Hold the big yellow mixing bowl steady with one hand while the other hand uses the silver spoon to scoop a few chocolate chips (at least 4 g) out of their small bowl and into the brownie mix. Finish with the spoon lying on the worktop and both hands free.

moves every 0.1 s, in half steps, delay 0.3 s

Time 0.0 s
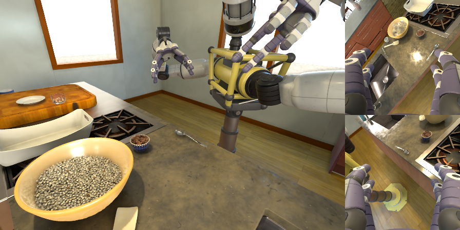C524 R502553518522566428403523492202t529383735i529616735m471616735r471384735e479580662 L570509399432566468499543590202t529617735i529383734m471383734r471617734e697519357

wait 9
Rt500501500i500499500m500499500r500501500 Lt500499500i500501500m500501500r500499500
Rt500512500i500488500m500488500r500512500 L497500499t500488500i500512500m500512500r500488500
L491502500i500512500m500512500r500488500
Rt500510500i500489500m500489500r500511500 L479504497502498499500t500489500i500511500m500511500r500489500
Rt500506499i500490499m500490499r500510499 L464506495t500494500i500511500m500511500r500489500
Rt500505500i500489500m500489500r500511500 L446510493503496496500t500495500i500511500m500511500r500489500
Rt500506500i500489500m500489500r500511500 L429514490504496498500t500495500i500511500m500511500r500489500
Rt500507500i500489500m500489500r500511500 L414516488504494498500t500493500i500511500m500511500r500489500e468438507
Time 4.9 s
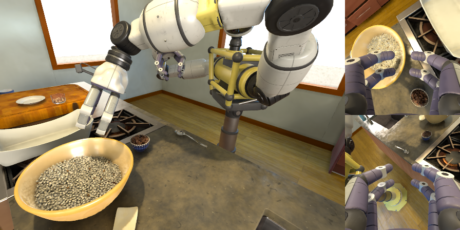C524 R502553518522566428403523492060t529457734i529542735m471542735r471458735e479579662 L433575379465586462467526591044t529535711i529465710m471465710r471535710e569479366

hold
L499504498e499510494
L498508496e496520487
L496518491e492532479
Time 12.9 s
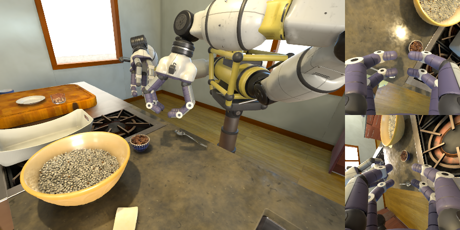C524 R464562460516559421469579552060t529457734i529543735m471543735r471458735e474576624 L498572411476596484404480521029t529528711i529473711m471473710r471528710e602492344

R467516427496522482500 L565526515517464494500e529538477
R468516425496520487500 L561528515517466494500
R468514425493518490500 L557530512516466492500
R468516425491516495500 L553534512516464492500
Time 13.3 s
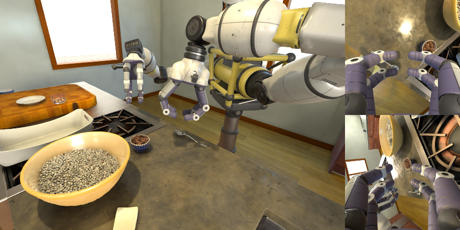C524 R456564445513555418490583555060t529457734i529543735m471543735r471458735e475577613 L512578415481598490402480493029t529528711i529473711m471472710r471528711e610497340

R469518426490514498500 L545536511516464492500
R472520425488512503500 L540538509514466493500
R471522423487510506500e519524448 L537540508514466491500
R474524424487510506500 L533544508514464491500
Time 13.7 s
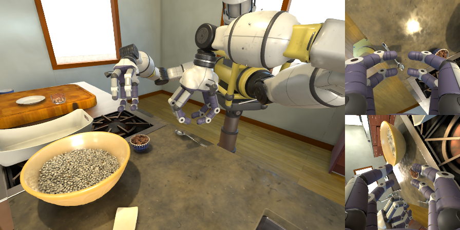C524 R449568429509552415503585552060t529457734i529543735m471543735r471458735e477577601 L524584418486599497407485465029t529528711i529473711m471472710r471528711e616506336

R475524425485512505500 L527546505514464491500
R480524432485514505500 L520544504512468492500e506552484
R484524439486512507500 L515544504512470492500e505546488
R488522452487512506500 L510538502510474493500e505538491
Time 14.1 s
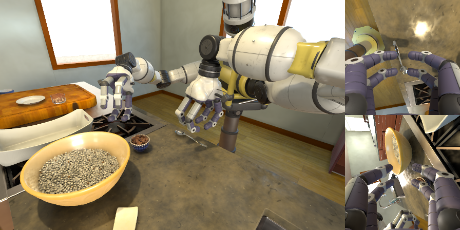C524 R443572412504545411504589545060t529457734i529543735m471543735r471458735e481580589 L532593420491600503420494440029t529528711i529473711m471472710r471528711e620515332

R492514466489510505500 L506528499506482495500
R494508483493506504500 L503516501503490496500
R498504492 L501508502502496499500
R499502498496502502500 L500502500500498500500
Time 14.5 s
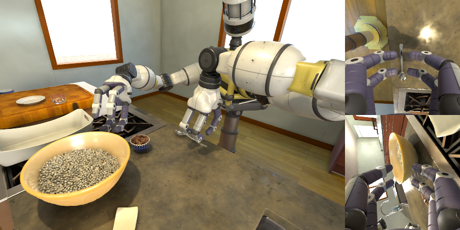C524 R439577400496537407504593537060t529457734i529543735m471543735r471458735e486585581 L535602421495599509435503424029t529528711i529473711m471472710r471528711e622524329

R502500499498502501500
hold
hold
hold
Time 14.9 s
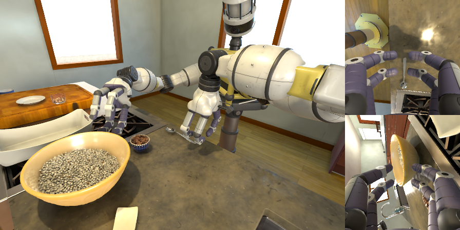C524 R439578398494535406504594534060t529457734i529543735m471543735r471458735e487587580 L535603421495599510438505422029t529528711i529473711m471472710r471528711e622527329

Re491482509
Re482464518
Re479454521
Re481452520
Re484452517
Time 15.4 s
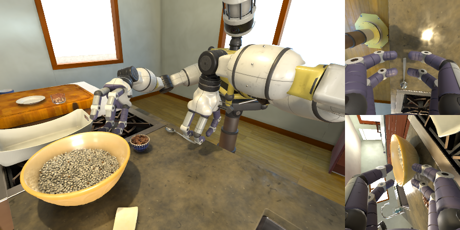C524 R439578398494535406504594535060t529457734i529543735m471543735r471458735e486586581 L535603421495599510437505422029t529528711i529473711m471472710r471528711e622526329

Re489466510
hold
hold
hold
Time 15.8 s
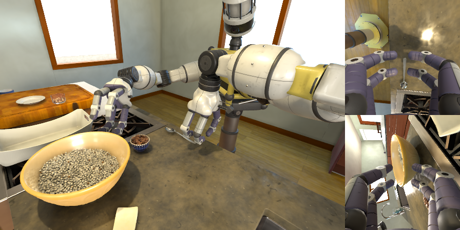C524 R439578398493534406504594534060t529457734i529543735m471543735r471458735e482576585 L535603421495599510437505422029t529528711i529473711m471472710r471528711e622526329

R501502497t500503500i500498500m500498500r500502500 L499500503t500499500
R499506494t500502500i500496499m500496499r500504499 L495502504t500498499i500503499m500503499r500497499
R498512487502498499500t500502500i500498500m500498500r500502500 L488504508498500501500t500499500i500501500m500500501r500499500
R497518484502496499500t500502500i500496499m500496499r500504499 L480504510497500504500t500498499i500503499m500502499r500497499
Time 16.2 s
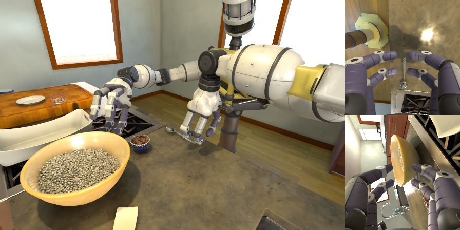C524 R439578398494535406504594534060t529457734i529543735m471543735r471458735e481575586 L535603421495599510437505422029t529528711i529473711m471472710r471528711e622526329

R497524479502496499500t500499500i500501500m500501500r500499500 L476506514495500504500t500497499i500504498m500503499r500496498
R496528478502498499500t500500501r500499500 L472510516495500504500t500501500i500500501m500500501r500500501
R498528474i500501501m500501501 L472512516t500499500i500502500m500502500r500498500
R497526475t500504500i500496500m500496500r500504500 L474514515t500501501i500498501m500499501r500502501
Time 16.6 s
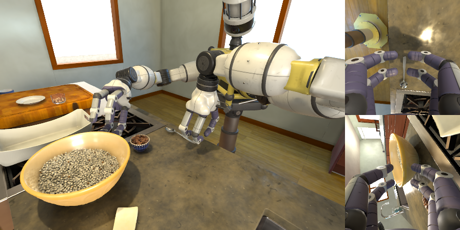C524 R438580396496536407504593535055t529460734i529540734m471540734r471460734e483575582 L533604423495600508437503422027t529526710i529474710m471473710r471526710e619520330

R499522476t500506499i500496500m500496500 L476518514
R498518479t500506500i500495500m500495500 L479522512
R498514487t500505500i500496500m500496500r500504500 L486520507
R499508494500500500500t500504500i500496500m500496500r500504500e500490496 L493520504e496514495
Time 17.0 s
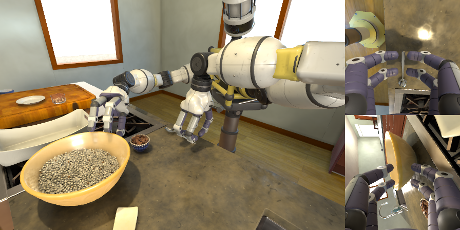C524 R438586391498536407504593536054t529460735i529540735m471540735r471460734e486578575 L527607426494600505437500422024t529525710i529476710m471475710r471524710e611509335

Rt500505500i500495500m500495500r500504501 L496514502e501518493
Rt500505500i500496500m500496500r500504500 L500508500
Rt500501500i500496500m500496500r500504500 L500502500
Rt500499500i500496500m500496500r500505500
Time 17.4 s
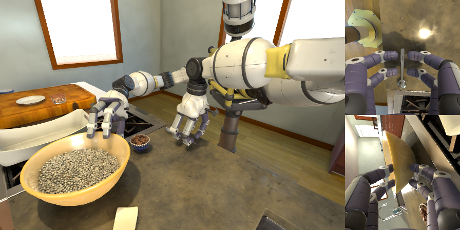C524 R438589388498536407504593536041t529467734i529534734m471534734r471466734e488578572 L524612428494600506437500422025t529525710i529474710m471475710r471526710e606507336

Ri500496500m500496500
R500500500i500496500m500496500r500504500
Ri500496500m500496500r500505500
Ri500496500m500496500r500505500
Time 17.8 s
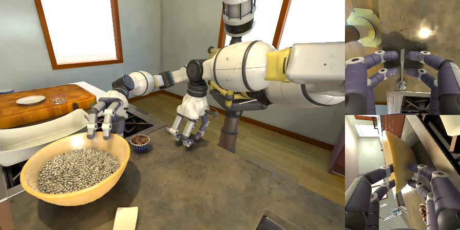C524 R438589387498536407504593536035t529469735i529529734m471529734r471470734e488577572 L524613428493600506437500422025t529525710i529474710m471475710r471526710e607508336

Ri500496500m500496500r500499500 L500504500
Ri500496500m500496500r500499500 L500508500
Ri500501500m500496500 L500510500
Ri500501500m500496500 L500508500
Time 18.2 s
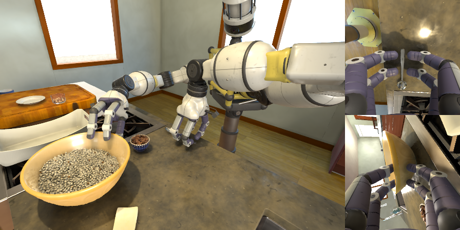C524 R438589387498536407504593536031t529468735i529525734m471525734r471474735e488577572 L524613428493600506437500422025t529525710i529474710m471475710r471526710e607508336

Rt500501500i500499500m500499500r500502500 L500508500
R500500500t500504499i500494498m500496498r500506498 L500500500
Rt500506498i500492497m500494497r500508497 Li500500501
Rr500508497
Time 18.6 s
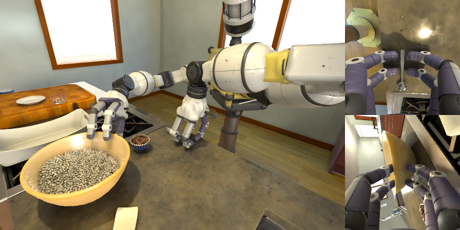C524 R438589388498536407504593536030t529468735i529524735m471521735r471473735e488577572 L524614428493600506437500422025t529525710i529474710m471475710r471526710e606508336

hold
Rt500504499
hold
Ri500494498 Lt500495500i500505500m500505500r500495500
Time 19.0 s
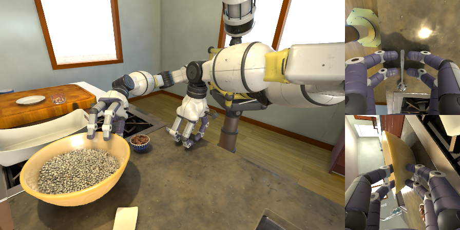C524 R438589387498537407504593537027t529470734i529522734m471521734r471474734e488577572 L524614428493600506437500422026t529526710i529474710m471475710r471526710e606508336

hold
Li500505500m500505500
Lt500497500i500505500m500505500r500495500
Lt500497500i500505500m500505500r500495500
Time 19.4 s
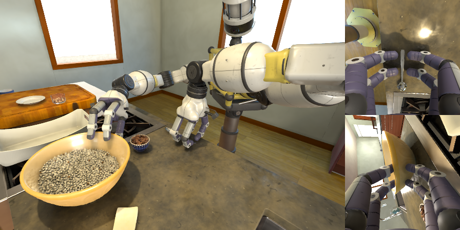C524 R438589387498537407504593537027t529470734i529522734m471520734r471474734e488576572 L524614428493600506437500422024t529525710i529475710m471475710r471525710e606508336

Lt500497500i500505500m500505500r500495500
Lt500497500i500505500m500505500r500495500
Lt500496500i500505500m500505500r500495500
Lt500496500i500505500m500505500r500495500
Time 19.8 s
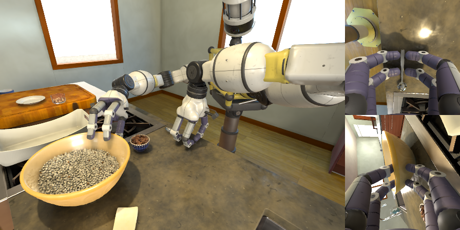C524 R438589387498537407504593537027t529470734i529522734m471520734r471474734e488576572 L524614428493600506437500422012t529519710i529482710m471482710r471519710e606508336

Lt500501500i500500501m500505500r500495500
Lt500499499i500502499m500501499r500499499
Lt500497497i500506496m500504497r500495497
Lt500497499i500505497r500496497
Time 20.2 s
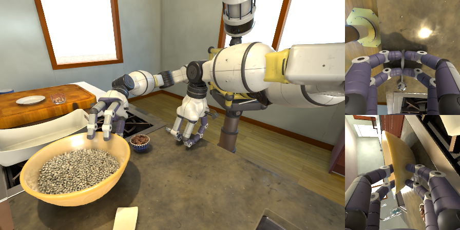C524 R438589387498537407504593537027t529470734i529522734m471520734r471474734e488576572 L524614428493600506437500422005t529516711i529486711m471487711r471513711e606508336

hold
hold
L500500500t500497498i500505497
L500496500i500506497m500505498r500495498
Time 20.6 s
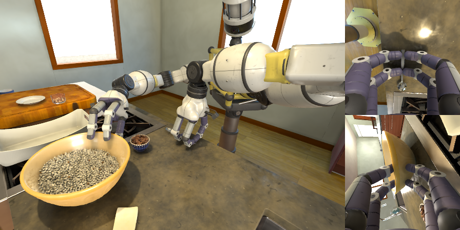C524 R438589387498537407504593537027t529470734i529522734m471520734r471474734e488576572 L524614428493600506437500422005t529516710i529486711m471488710r471513710e606508336

L500488500
L500478500500498500500t500496497i500507496m500506496r500494496
L498468501500494500500
L496460500499492498500t500495497i500509495m500508495r500492495
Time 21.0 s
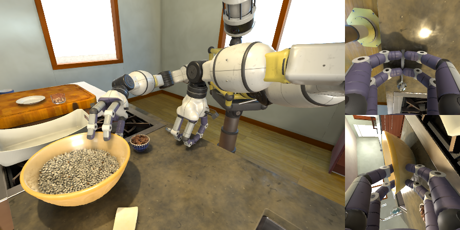C524 R438589387498537407504593537027t529470734i529522734m471520734r471474734e488576572 L524614428493600506437500422005t529516711i529486711m471488710r471513710e606508336

L494450501500488496500
L489446501501482493500t500494496i500510494m500509495r500491495
L485442501500474491500e487460520
L481442498501470488500t500493496i500512493m500510494r500490494e483456524
